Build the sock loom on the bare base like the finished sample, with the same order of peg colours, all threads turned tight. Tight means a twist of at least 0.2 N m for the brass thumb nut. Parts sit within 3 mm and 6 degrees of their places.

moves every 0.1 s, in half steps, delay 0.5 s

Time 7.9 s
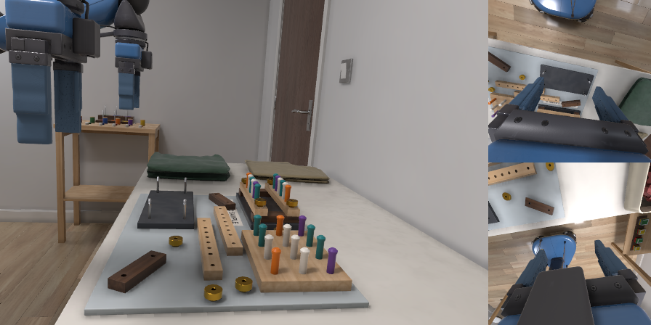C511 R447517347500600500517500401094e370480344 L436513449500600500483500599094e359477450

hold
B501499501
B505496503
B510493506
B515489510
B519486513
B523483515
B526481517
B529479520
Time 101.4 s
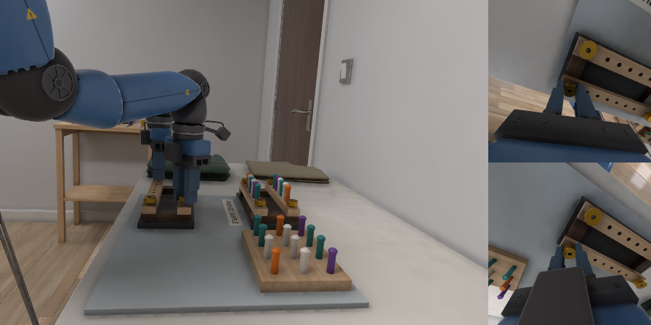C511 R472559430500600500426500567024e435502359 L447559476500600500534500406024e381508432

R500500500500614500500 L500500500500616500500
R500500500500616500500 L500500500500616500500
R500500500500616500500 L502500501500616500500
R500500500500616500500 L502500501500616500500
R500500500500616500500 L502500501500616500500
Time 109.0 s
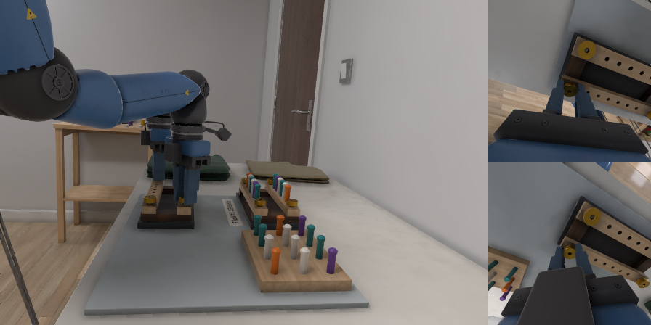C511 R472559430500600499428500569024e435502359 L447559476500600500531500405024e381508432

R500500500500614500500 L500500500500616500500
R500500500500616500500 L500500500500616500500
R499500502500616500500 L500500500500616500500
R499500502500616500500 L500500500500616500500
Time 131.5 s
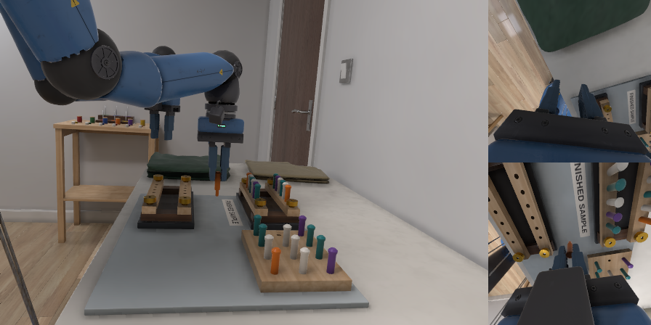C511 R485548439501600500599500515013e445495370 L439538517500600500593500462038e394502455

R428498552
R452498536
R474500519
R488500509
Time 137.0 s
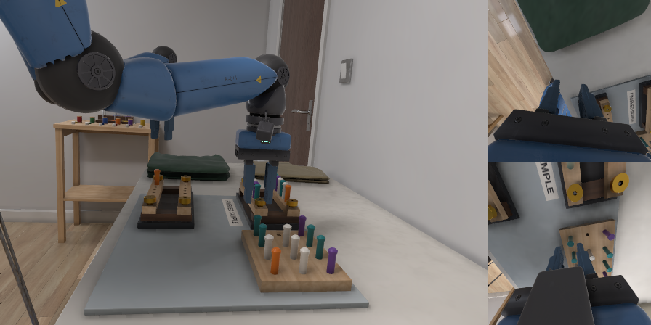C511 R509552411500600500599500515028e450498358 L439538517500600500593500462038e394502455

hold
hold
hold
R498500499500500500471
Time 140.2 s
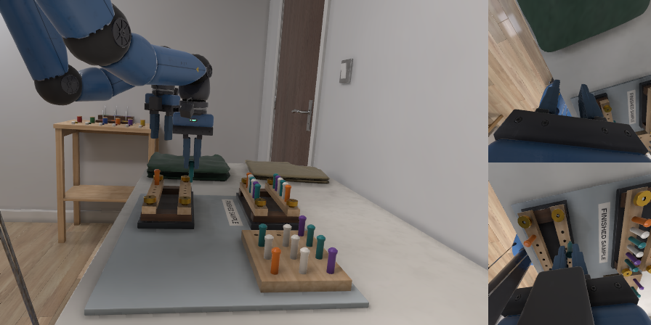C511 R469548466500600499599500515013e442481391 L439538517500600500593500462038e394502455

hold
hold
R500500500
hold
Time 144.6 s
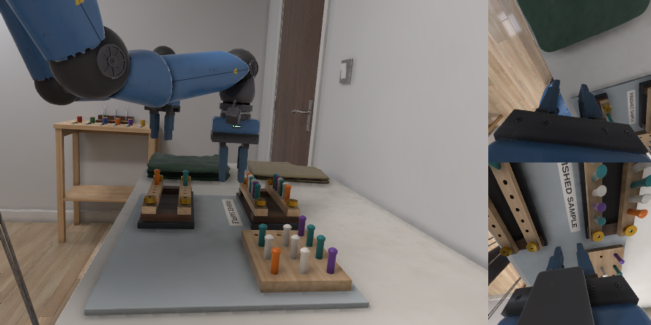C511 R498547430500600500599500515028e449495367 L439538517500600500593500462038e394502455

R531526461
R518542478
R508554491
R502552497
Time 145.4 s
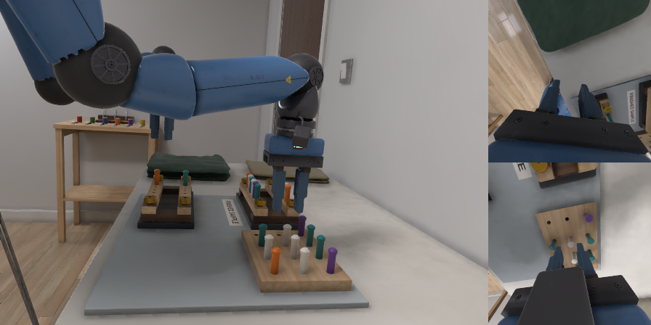C511 R522554400500600500599500515028e457496355 L439538517500600500593500462038e394502455

hold
hold
hold
R500500500500500500471
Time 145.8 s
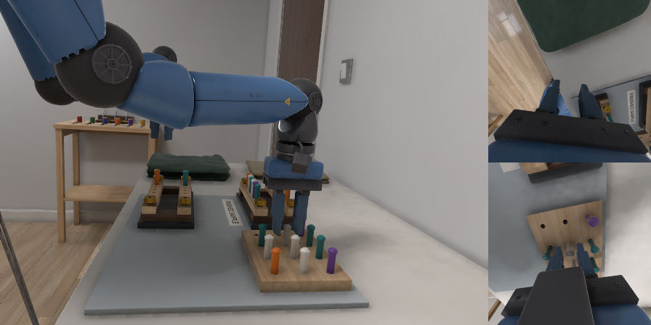C511 R523561400500600500599500515028e457496355 L439538517500600500593500462038e394502455

hold
hold
hold
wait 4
R500496500
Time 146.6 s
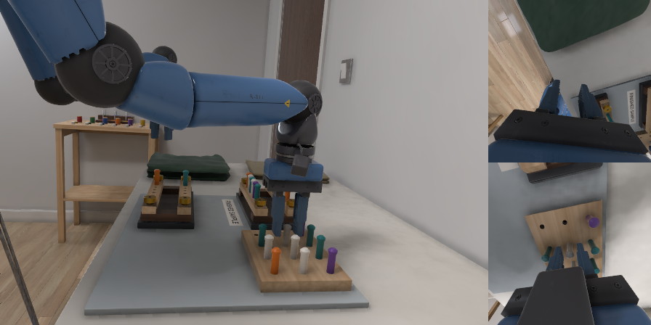C511 R523562400500600500599500515028e457496355 L439538517500600500593500462038e394502455

R499488502
R497476501
R497464501
R487458510
R467456527
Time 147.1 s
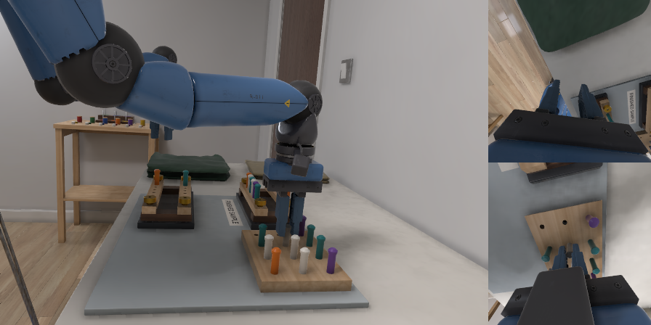C511 R523562400500600500599500515013e457496355 L439538517500600500593500462038e394502455

R441462546
R418472565
R405482575
R400490579
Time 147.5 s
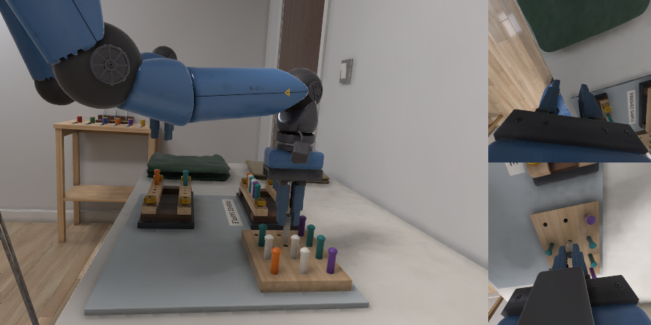C511 R521554401500600500599500515013e456497355 L439538517500600500593500462038e394502455

R400496582
R401500580
R401500580
R401498580
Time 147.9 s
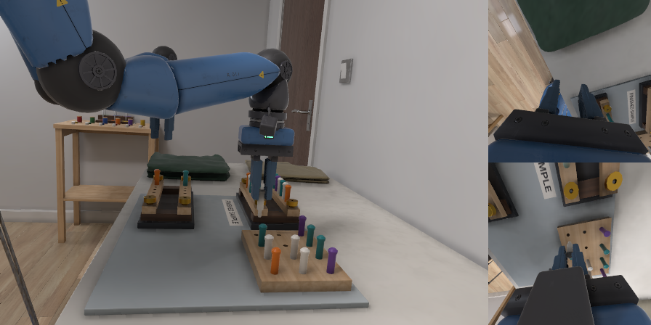C511 R505548415500600500599500515013e449499359 L439538517500600500593500462038e394502455

R400500582
R400500582
R405498578
R412498570
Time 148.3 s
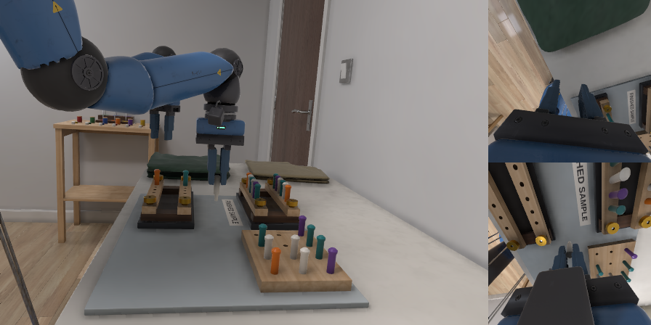C511 R483548433500600500599500515013e441498365 L439538517500600500593500462038e394502455

R430500556
R452500536
R472498523
R488498512
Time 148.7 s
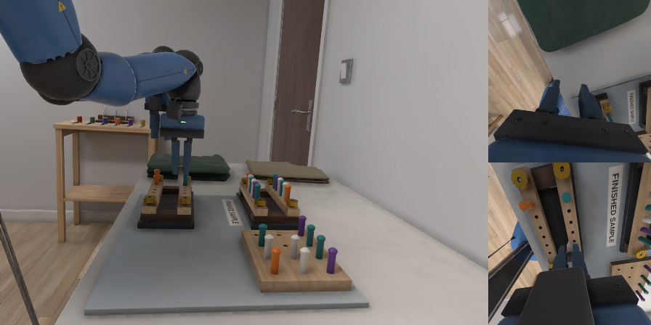C511 R464548449500600499599500515013e437496373 L439538517500600500593500462038e394502455

R496500502
hold
hold
hold
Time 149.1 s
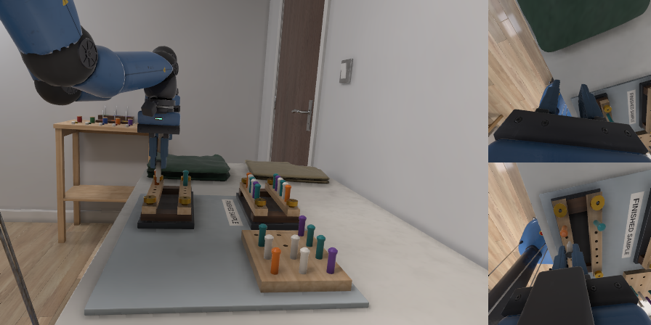C511 R450548460500600500599500515013e432491382 L439538517500600500593500462038e394502455

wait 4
R500506500
R500514500
R500518500
R500518500
R500518500
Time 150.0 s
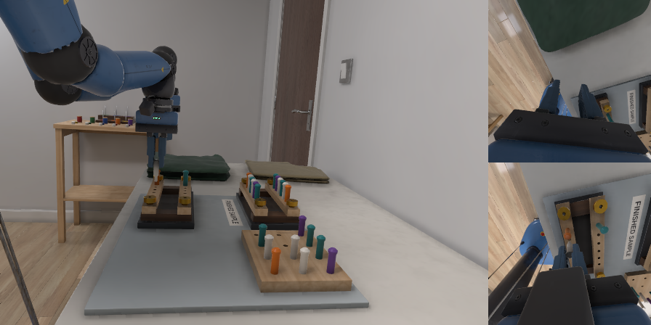C511 R449548461500600500599500515013e432490383 L439538517500600500593500462038e394502455

R500518500
R500514500
R500510500
hold
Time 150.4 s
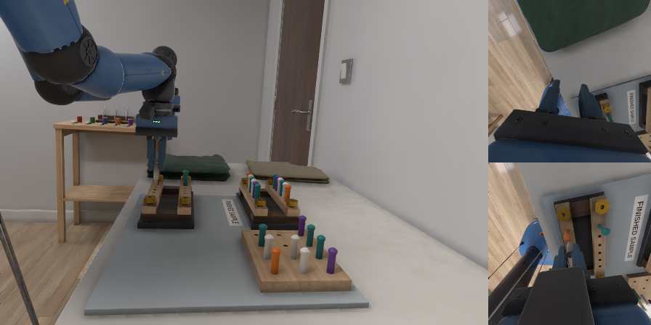C511 R449550461500600500599500515013e432490383 L439538517500600500593500462038e394502455

hold
hold
R500500500500500500515
hold
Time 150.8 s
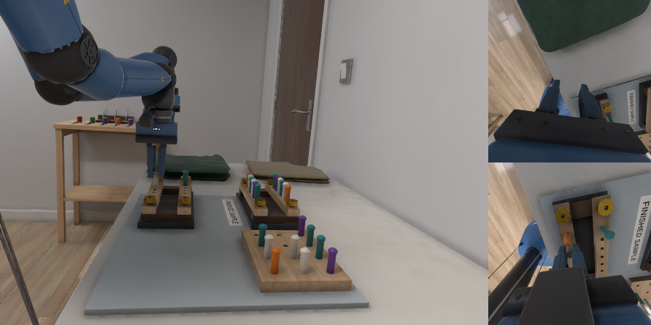C511 R449554461500600500599500515013e432490383 L439538517500600500593500462038e394502455

hold
hold
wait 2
R498494499
R498486499
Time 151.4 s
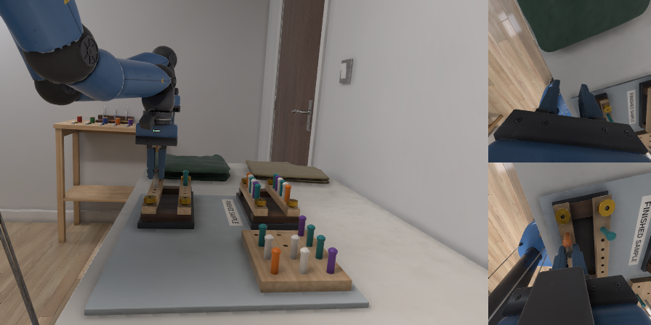C511 R449555461500600500599500515015e432490383 L439538517500600500593500462038e394502455

R500476500
R501468498
R512468491
R533478480
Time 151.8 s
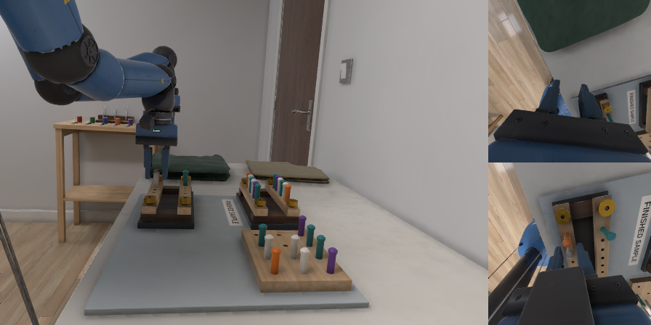C511 R449554461500600500599500515028e432490383 L439538517500600500593500462038e394502455

R560488467
R590496450
R609500440
R614500436
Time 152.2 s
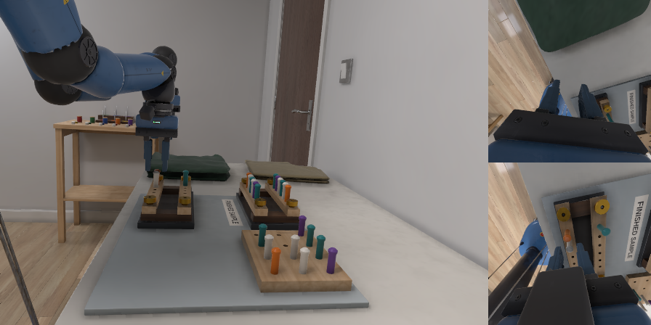C511 R449549461500600500599500515028e432490383 L439538517500600500593500462038e394502455

R613498438
R611500437
R613500438
R613500438
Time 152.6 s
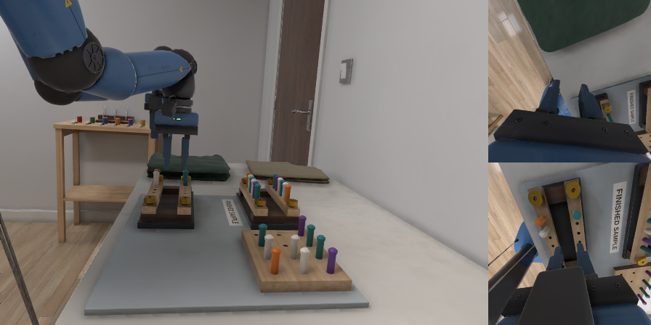C511 R468547450500600500599500515028e438493376 L439538517500600500593500462038e394502455

R614500436
R614498436
R608502439
R598506448
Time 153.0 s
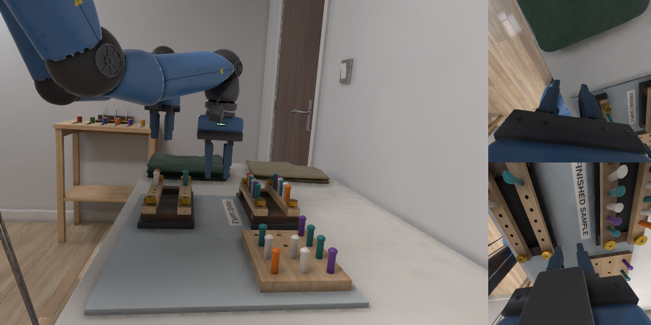C511 R494547436499600500599501515028e448494370 L439538517500600500593500462038e394502455

R577516458
R551526470
R529534483
R514536492
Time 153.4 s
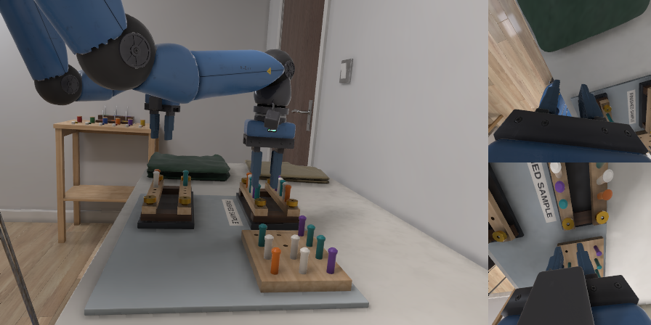C511 R519547422499600500599501515028e460490367 L439538517500600500593500462038e394502455

R504536498
R500534500
R500528500
R499518502
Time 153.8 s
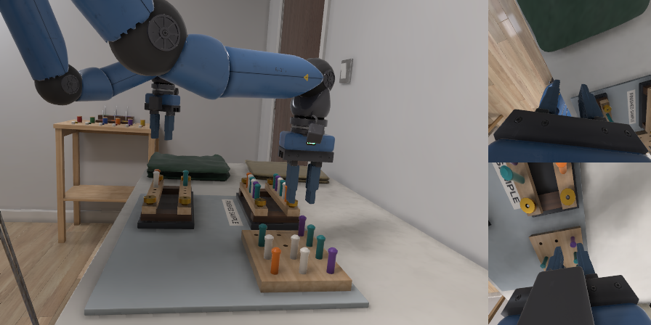C511 R531553415499600500599501515028e468485367 L440538517500600500593500462038e394502455

R499510502
hold
hold
R500500500
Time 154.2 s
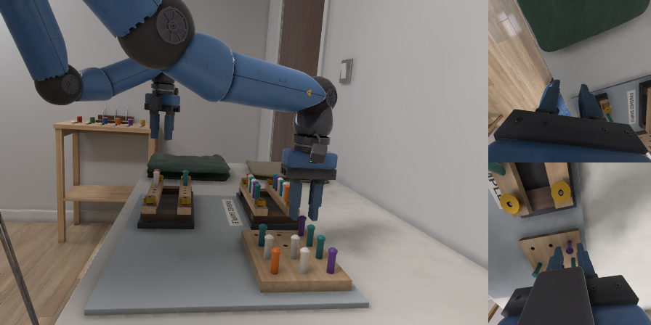C511 R532560414500600500599500515028e470483368 L439538517500600500593500462038e394502455

hold
hold
hold
R498498499500500500471
hold
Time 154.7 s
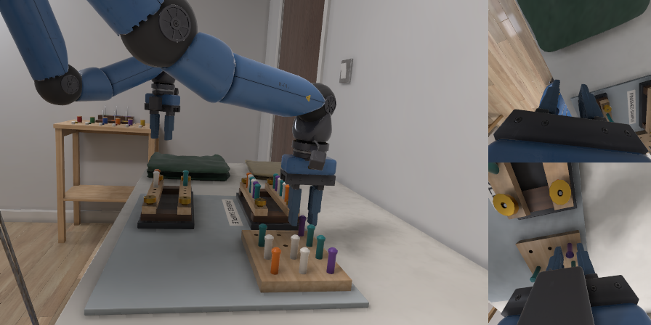C511 R532562414500600500599500515028e470483368 L439538517500600500593500462038e394502455

R500500500
hold
hold
hold
R500494500
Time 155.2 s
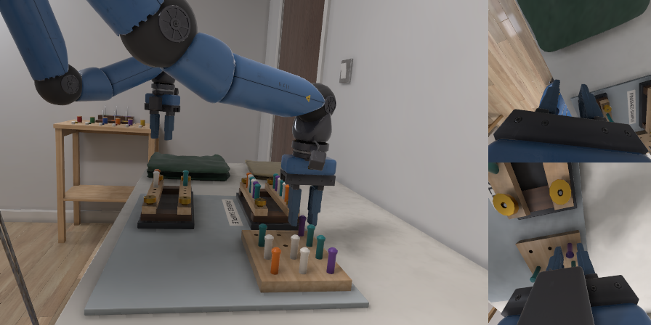C511 R532562414500600500599500515028e470483368 L439538517500600500593500462038e394502455

R498486499
R498474499
R498460499
R485450509
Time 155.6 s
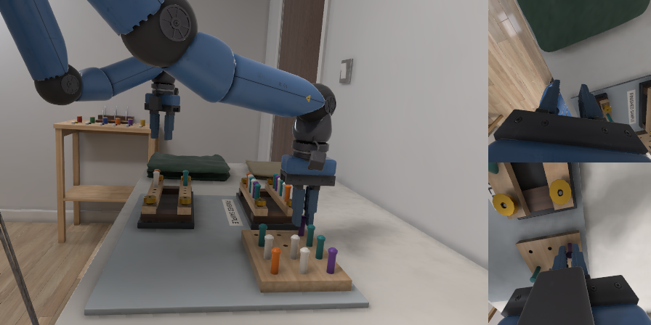C511 R532562414500600500599500515013e470482368 L439538517500600500593500462038e394502455

R465446526
R441450543
R415460563
R399474572
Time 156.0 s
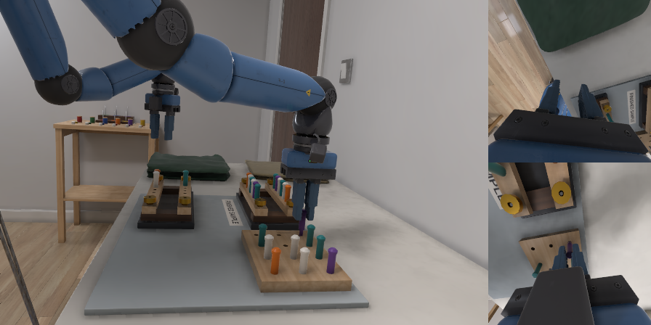C511 R532556414500600500599500515013e469484367 L439538517500600500593500462038e394502455

R396488577
R396500577
R397506575
R397510575
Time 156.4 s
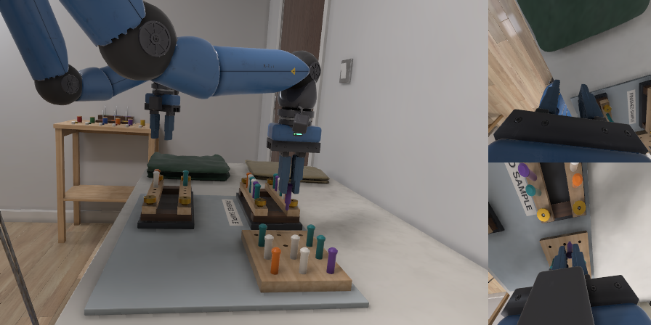C511 R522546422500600500599500515013e464487368 L440538517500600500593500462038e394502455

R396510577
R400508575
R408508566
R427506554
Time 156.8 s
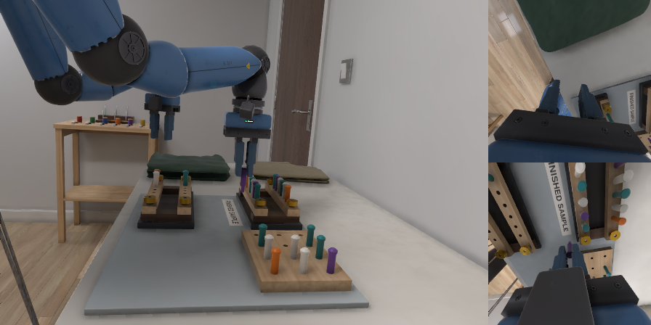C511 R496545441500600499599500515013e451490375 L439538517500600500593500462038e394502455

R449504537
R473500521
R488500509
R496500502
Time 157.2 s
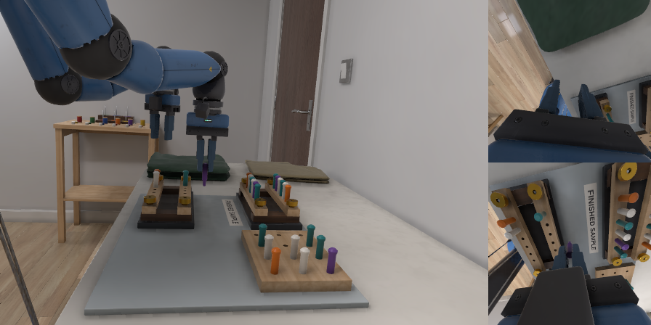C511 R477547456500600499599500515013e445488382 L439538517500600500593500462038e394502455

hold
R500500500
hold
hold
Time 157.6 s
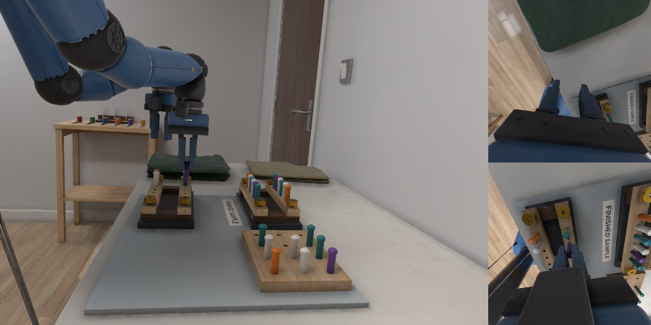C511 R467548463500600500599500515013e440484388 L439538517500600500593500462038e394502455

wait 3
R500506500
R500514500
R500516500
R500518500
R500518500
